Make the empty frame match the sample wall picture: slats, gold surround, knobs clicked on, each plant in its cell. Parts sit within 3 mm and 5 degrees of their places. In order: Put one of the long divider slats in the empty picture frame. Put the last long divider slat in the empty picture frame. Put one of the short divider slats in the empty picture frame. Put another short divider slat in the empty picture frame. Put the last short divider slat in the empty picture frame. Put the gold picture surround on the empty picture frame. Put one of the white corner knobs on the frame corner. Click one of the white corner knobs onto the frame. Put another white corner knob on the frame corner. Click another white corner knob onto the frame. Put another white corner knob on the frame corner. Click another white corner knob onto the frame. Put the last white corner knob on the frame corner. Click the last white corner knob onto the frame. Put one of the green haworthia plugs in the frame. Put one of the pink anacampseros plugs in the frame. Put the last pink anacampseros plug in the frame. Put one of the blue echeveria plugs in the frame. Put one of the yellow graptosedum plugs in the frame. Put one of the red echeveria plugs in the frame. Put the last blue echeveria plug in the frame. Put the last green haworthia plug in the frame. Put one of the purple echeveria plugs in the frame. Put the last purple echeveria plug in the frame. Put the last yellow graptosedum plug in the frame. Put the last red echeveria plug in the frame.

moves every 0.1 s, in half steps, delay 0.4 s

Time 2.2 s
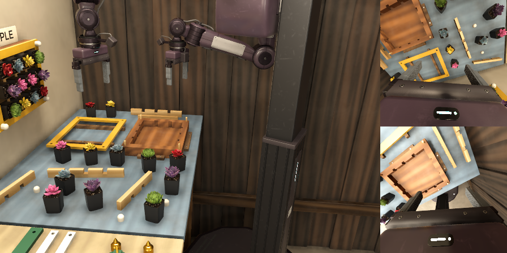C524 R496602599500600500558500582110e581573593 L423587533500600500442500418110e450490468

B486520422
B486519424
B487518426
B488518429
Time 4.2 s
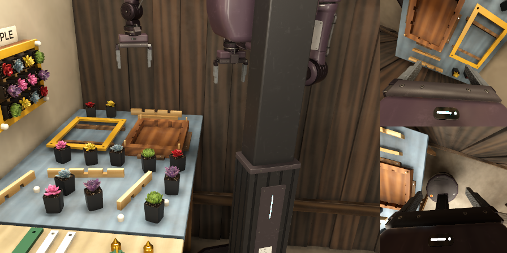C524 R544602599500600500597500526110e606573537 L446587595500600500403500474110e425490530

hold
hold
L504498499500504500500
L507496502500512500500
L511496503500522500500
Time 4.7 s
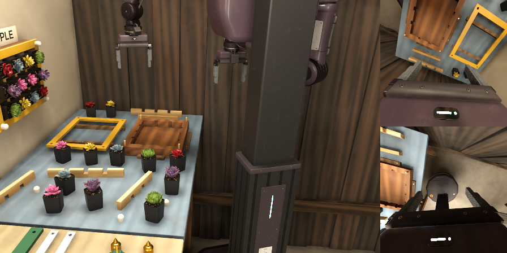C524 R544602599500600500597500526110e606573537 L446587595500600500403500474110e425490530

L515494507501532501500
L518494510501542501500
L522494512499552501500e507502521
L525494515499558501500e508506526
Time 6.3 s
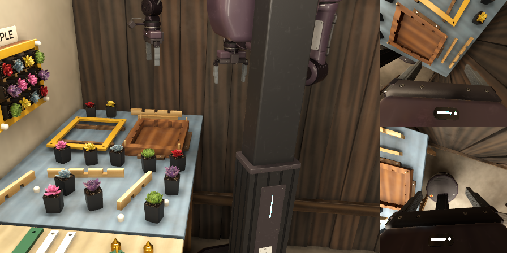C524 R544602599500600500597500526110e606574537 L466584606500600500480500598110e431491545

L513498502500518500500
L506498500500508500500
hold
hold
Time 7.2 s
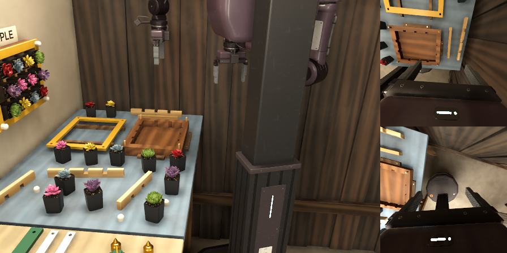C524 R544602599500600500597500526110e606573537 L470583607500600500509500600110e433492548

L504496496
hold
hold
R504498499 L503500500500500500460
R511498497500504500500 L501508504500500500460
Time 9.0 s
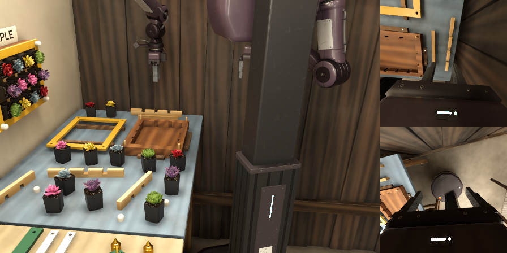C524 R574597596500600500596500472110e621570522 L464613631501600500509500600040e453507569

R569486492499536499500 L500498497
R569488492500536500500
R568490493501536499500
R562490493500532497500
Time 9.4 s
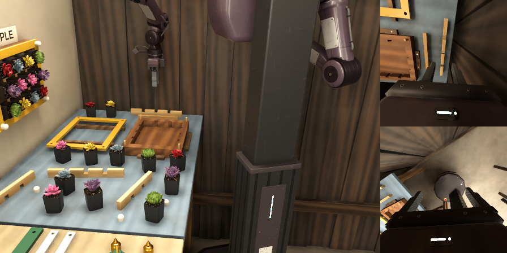C524 R593593594500600500582500443110e623567514 L463617635500600500509500600040e456510570

R547492494499522499500
R527494496500512500500
R511496497501506499500
hold
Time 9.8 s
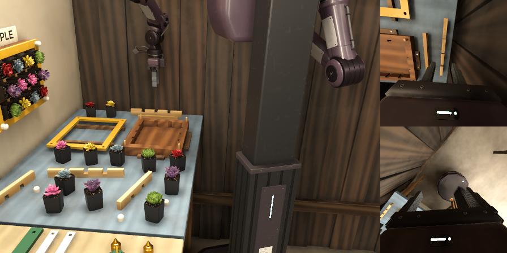C524 R607591593500600500564500423110e622566510 L463618635500600500509500600040e456510570

hold
hold
hold
L499498496
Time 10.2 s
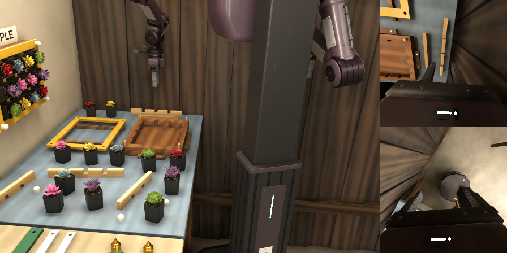C524 R611590593500600500559500419110e622566509 L463617635500600500509500600040e456510570

R502500496 L499500496
hold
R500498497
hold
hold
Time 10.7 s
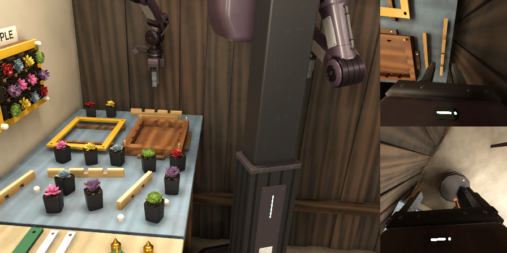C524 R611590593500600500559500419110e622565509 L463618635500600500509499600040e456510570

R501504499 L500502497
R501514499e498518507 L500512497e507518504
R500528497e500536508 L500528497e506534503
R500542497e501544507 L500542497e507546504
R500550497e499544501 L500550497e510550504
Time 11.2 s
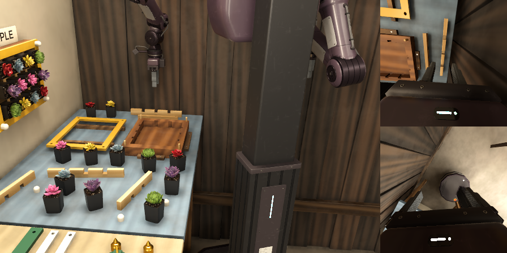C524 R611590593500600500559500419110e622565509 L463618635500600500509499600040e456511570

R500552497e497544503 L502550496e510552504
R500546497e500544506 L502544496e508550503
R500538497e501544507 L500536497e506544503
R501538499e500544508 L500536497e506542503
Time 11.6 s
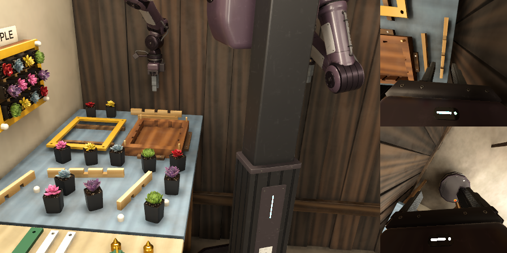C524 R611598593500600500559500419110e622574508 L463626635500600500509500600040e457519571

R501540499e500544508 L501538499e507544504
R500538497e501544507 L501536499e506542503
R500526497e504544513 L500526497e501534501
R501510499e503528511 L500510497e501518501
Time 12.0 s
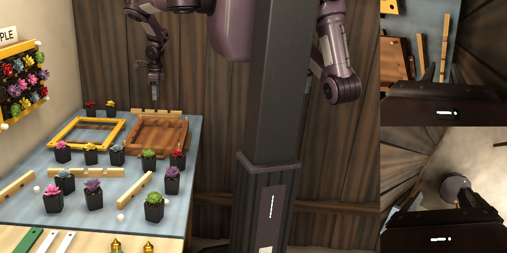C524 R611608593500600500559500419110e622583508 L463636635500600500509500600040e457529570

R501500499e500508508
Re500500506
hold
hold
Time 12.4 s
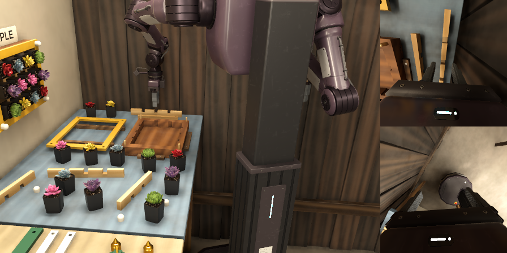C524 R611616593500600500559500419110e622591509 L463643635500600500509500600040e456536570

hold
hold
hold
hold
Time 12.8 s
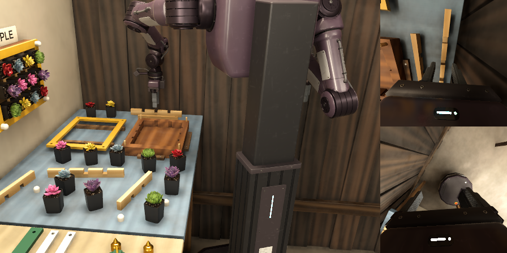C524 R611615593500600500559500419110e622591509 L463643635500600500509500600040e456535570

hold
L502508496
L502518496
L502538496499500501500
L502552496
L503542497
L501522499
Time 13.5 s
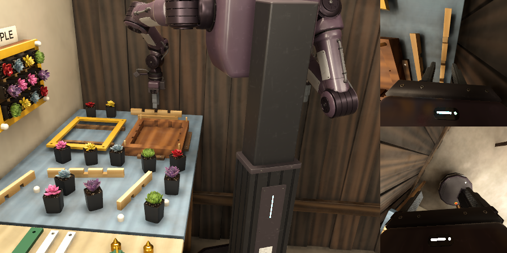C524 R611615593500600500559500419110e622591509 L463646635500600500509500600040e457537570

L500508497
L502502496
hold
L502498496500500500460
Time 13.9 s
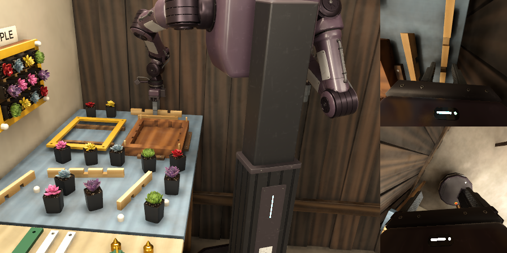C524 R611615593500600500559500419110e622591509 L463654635500600500509500600040e462543572

L500498497
hold
hold
hold
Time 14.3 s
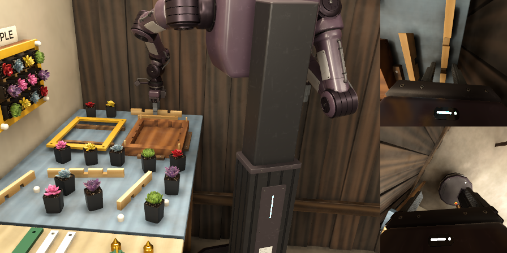C524 R611615593500600500559500419110e622591509 L463654635500600500509500600040e462543572

hold
hold
hold
hold
hold
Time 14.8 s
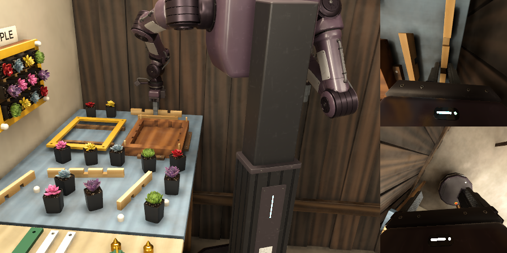C524 R611615593500600500559500419110e622591509 L463654635500600500509500600013e462543572

L500488497
L500474494
L502450487500502500500
L500436477500508500500
L499444467500518500500
L501462460500526500500
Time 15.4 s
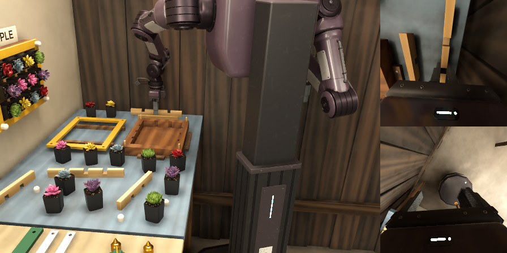C524 R611615593500600500559500419110e622591509 L463653635500600500509500600013e461542571

L501478455499532499500
L501490449499536499500
L501496446500536500500
L503498445500536500500e474480475
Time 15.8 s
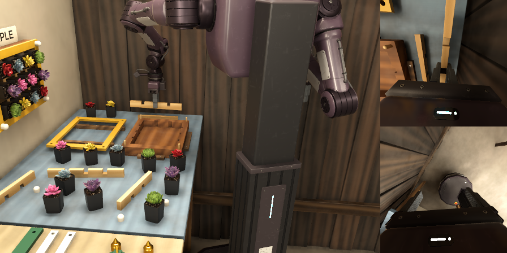C524 R611615593500600500559500419110e622591509 L463641630499600500519500598013e450532566

L501500443500536500500e476480478
L501500443500536500500
L503500442500536500500
L501498443500536500500e474500467
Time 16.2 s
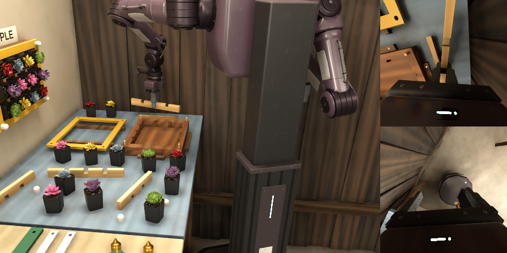C524 R611615593500600500559500419110e622590509 L463639619500600500544500590013e442528560

L501500443499536499500e472506463
L501500443499536499500e473510457
L503500442500536500500e475508460
L501498443500536500500e480500464
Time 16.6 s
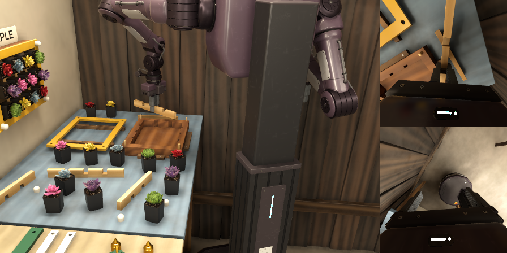C524 R611615593500600500559500419110e622591509 L464640606499600500568500573013e436525552

L503498445500536500500e481502463
L503500445500534500500e481512457
L503502442500536500500
L501500443500536500500
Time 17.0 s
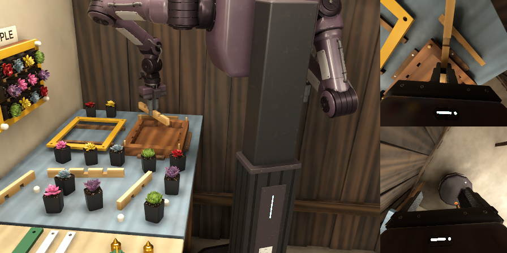C524 R611616593500600500559500419110e622591509 L464640592500600500587500549013e430526543

L501498443500536500500
L503498445500536500500e487508454
L503500448500534500500e487512452
L502500451500530500500e491502462
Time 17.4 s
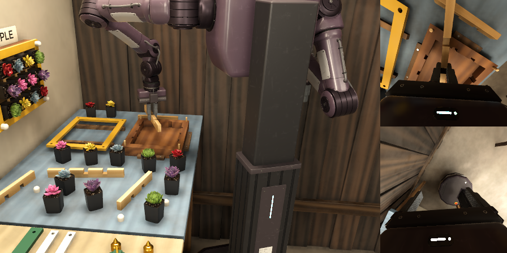C524 R611615593500600500559500419110e622590509 L464640580500600500597500523013e426527533

L502498465500520500500
L502498482500512500500
L502500493
hold
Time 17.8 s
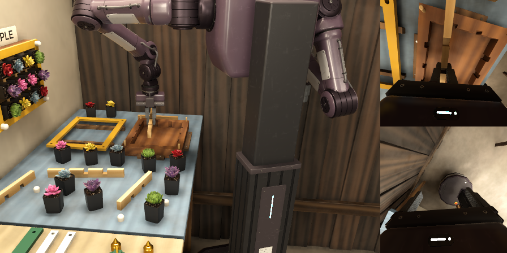C524 R611615593500600500559500419110e622591509 L464640569500600500600500497013e423528523

hold
hold
hold
hold
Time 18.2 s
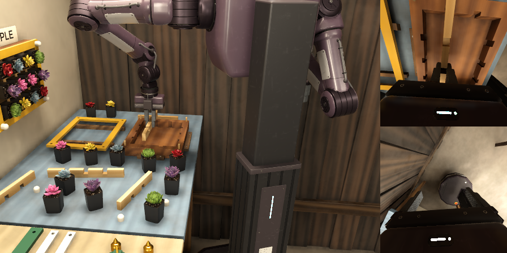C524 R611615593500600500559500419110e622591509 L464640566500600500600500491013e423528521

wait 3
L501500499
L501504499
L503512497
L503518497
L501520499
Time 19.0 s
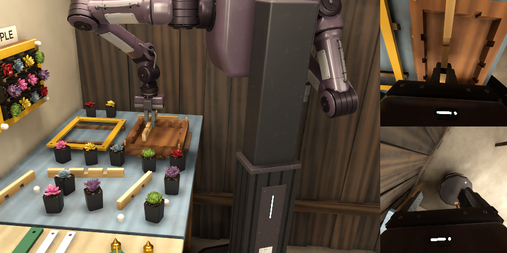C524 R611615593500600500559500419110e622591509 L464641566500600500600500491013e423528521

L501520499
L501522499
L501524499
L501524499e504518507
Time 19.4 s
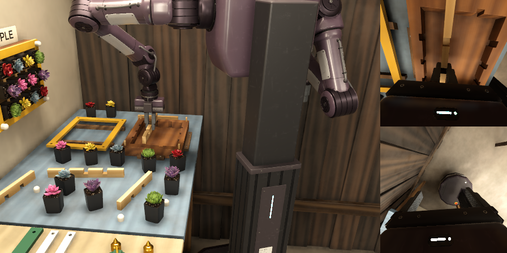C524 R611615593500600500559500419110e622591509 L464644566500600500600500491013e423530523

L501522499e504520504
L501516499e503514503
L501508499
hold
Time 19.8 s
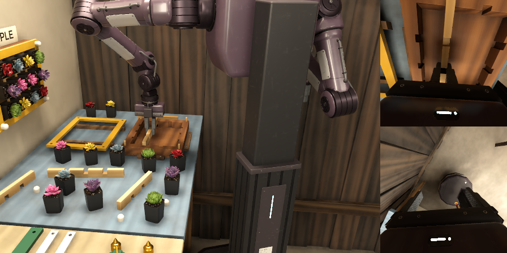C524 R611615593500600500559500419110e622591509 L464650566500600500600500491013e424532525

hold
L501500499500500500513
hold
hold
hold
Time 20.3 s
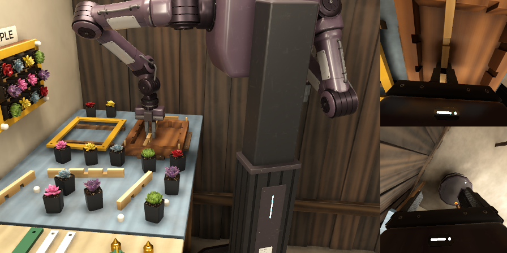C524 R611615593500600500559500419110e622591509 L464652566500600500600500491013e424534525

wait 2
L501492499
L501478499
L499456499501498501500
L496432501500496500500
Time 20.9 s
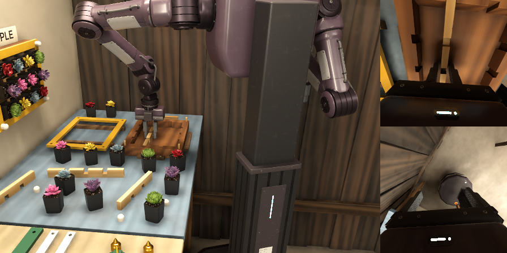C524 R611615593500600500559500419110e622591509 L464653566500600500600500491026e424534525

L486430505500488500514
L473452507500478500500
L463472511500468500500
L457484513499464501500
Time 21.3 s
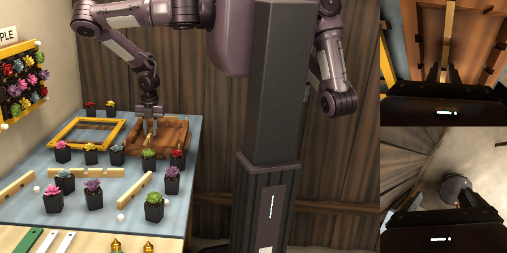C524 R611615593500600500559500419110e622591509 L464646566500600500600500492026e423531521

R501500499 L454490513499464501500
L453490515500464500500
L454488513500462500500
L454488513500462500500
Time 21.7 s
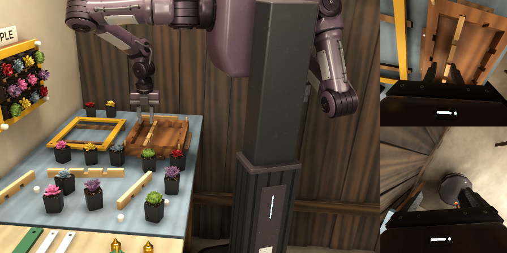C524 R611615593500600500559500419110e622591509 L456636569500600500599500515040e422528515

L456490515501464501500
L454490513500464500500
L454490513500462500500
L456490515500464500500
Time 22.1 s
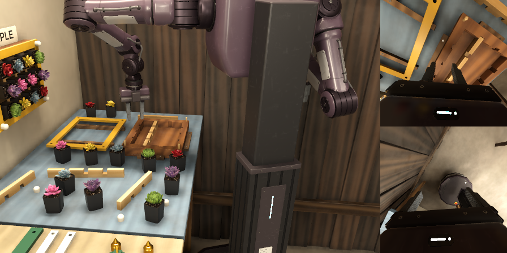C524 R611615592500600500559500419110e622591509 L446634572500600500592500539040e422527513

L456490512499464501500
L456488515500464503500e500492511
L456488515501464501500
L454488513500462500500
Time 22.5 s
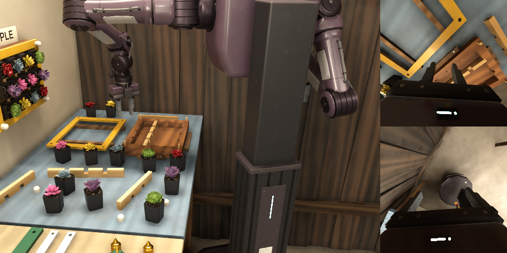C524 R611615593500600500559500419110e622591509 L436632575500600500577500564040e422527512

L456490512500464500500
L457490513500466500500
L466490511500470500500
L479492507501480501500
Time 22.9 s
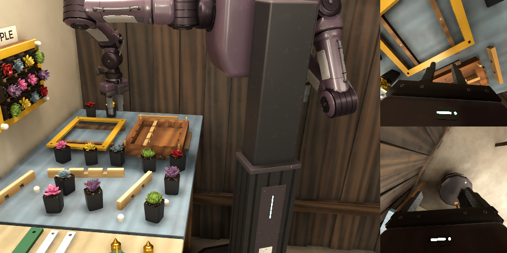C524 R611615593500600500559500419110e622591509 L425630579500600500556500583040e422526514

L490496501500490503500
hold
L501498499500500500500
hold
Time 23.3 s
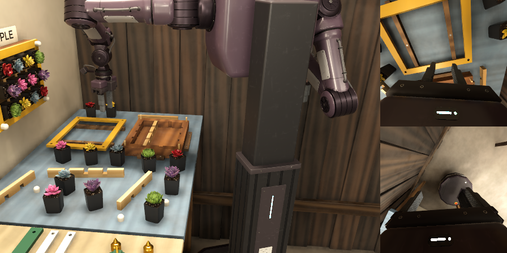C524 R611615593500600500559500419110e622591509 L416628582500600500534500594040e422526515

hold
hold
hold
L506498500
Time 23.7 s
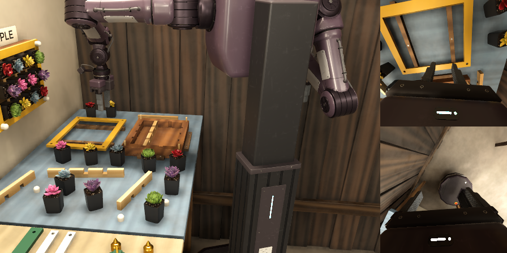C524 R611615592500600500559500419110e622591509 L415628582500600500531500595040e422526516

hold
hold
hold
B497500504
B488498516
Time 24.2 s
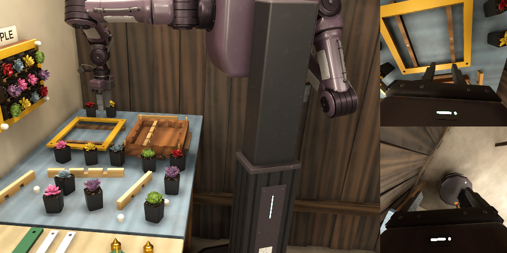C524 R611615593500600500559500419110e622591509 L415628582500600500532500595040e422526516

L502496496 B475496533
B464493548
B456491558
B451490564
B451491565
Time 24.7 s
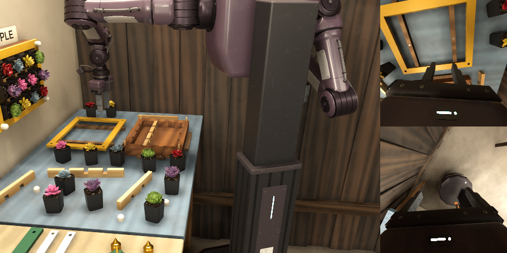C524 R608616592501600500563499422110e624590507 L414629571500600499527501596040e424526504

B455491560
B463493550
B473495537
B485497521
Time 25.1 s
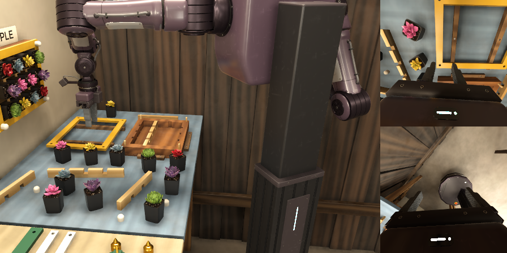C524 R602615581500600501575500434110e632590501 L414628528500600500510500599040e437526460

hold
hold
hold
hold
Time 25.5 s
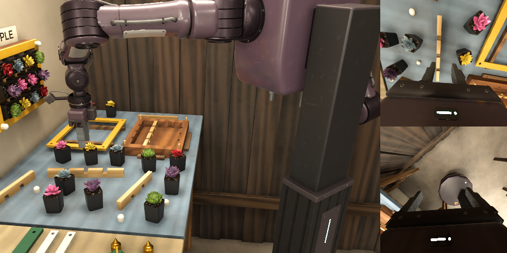C524 R599615573500600501584500445110e638591500 L419628495500600500496500600040e449526435

hold
hold
hold
hold
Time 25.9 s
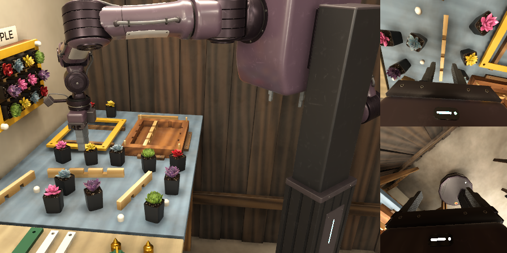C524 R597616574501600500584500445110e638591500 L418629496500600500496500600040e448526436

hold
R503500500 L501510499
L504522496
L506546494
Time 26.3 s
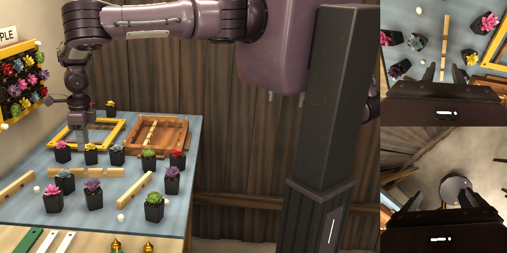C524 R598615573500600501584500445110e638591499 L419628495500600500496500600040e449526435

L504564496
L503554497
L503532500
L501512499
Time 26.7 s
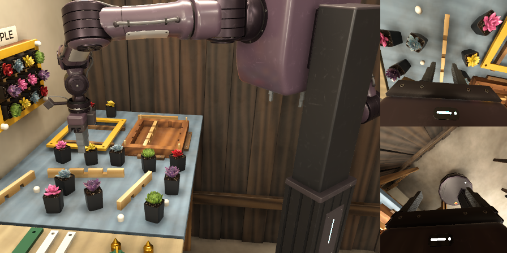C524 R598615574500600500584500445110e638591499 L419632494500600500496500600040e448528437

hold
hold
L503498500
hold
